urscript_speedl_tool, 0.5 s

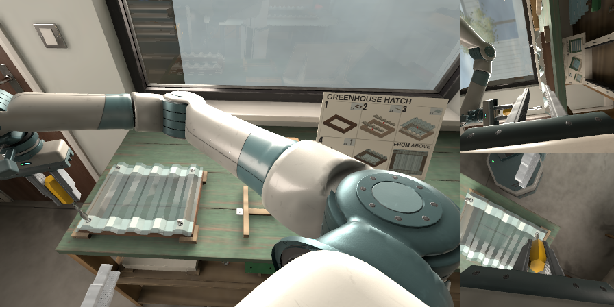R -422 469 319, 0 100 0, -96 0 -30, 28. L -293 573 170, 4 -1 100, 0 100 1, 40. Base. Head -45 44. Camera 641, 0 70 72, 100 0 0

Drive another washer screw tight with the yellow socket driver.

speedl(in_tool([0.000, 0.001, -0.007, 0.00, 0.01, 1.50]), a=5) # right
rq_move(255) # right
speedl(in_tool([0.000, 0.000, 0.000, 0.00, 0.00, 0.00]), a=5) # left
rq_move(175) # left
set_base([0.000, 0.000, 0.000])
set_head([0.00, 0.00])
